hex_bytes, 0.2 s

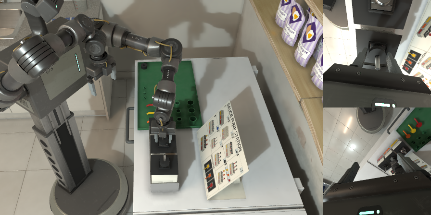R -237 892 944, 0 100 0, 58 0 82, 110. L 10 1237 916, 0 100 1, 100 0 -7, 55. Base. Camera 1434, 0 74 67, 100 0 0

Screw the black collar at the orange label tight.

8008008008008008000008057FE7F7800800800A3C800800800
